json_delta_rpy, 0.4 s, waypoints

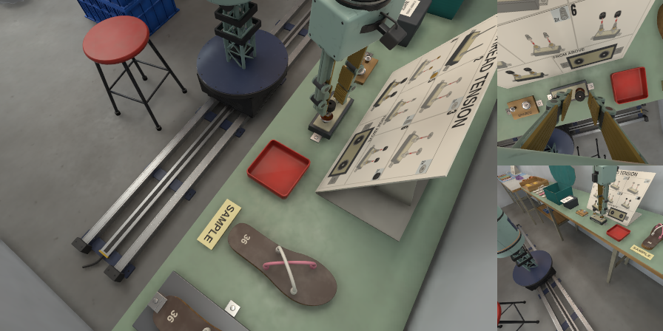R 670 -515 868, -1 0 -100, -40 -92 0, 44. Camera 792 -947 1381, -31 34 -89, 82 56 -7

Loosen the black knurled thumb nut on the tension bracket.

{"arm": {"position": {"x": 0.1, "y": -0.4, "z": -7.0}, "rotation": {"roll": 0.0, "pitch": -0.5, "yaw": -4.0}, "grip": 0.09}}
